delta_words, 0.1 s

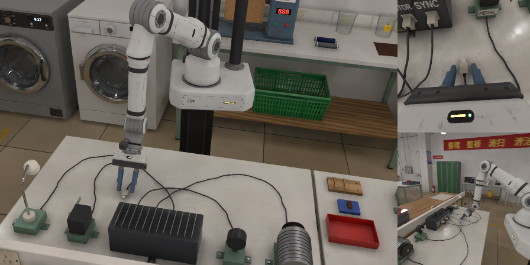R -194 974 1062, -10 78 -62, -99 0 16, 36. Camera 998, 3 56 82, 100 -6 0

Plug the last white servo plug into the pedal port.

R left 1 down 6 near 2 tipaway 0
